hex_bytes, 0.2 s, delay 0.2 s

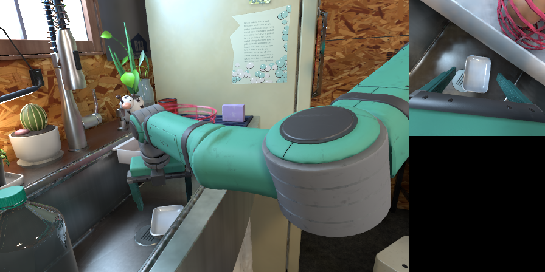R -135 403 632, -4 94 34, 99 0 11, 124. Camera 1222, -2 32 95, 100 6 0

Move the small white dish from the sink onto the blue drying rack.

7CE7D18078038007F8080
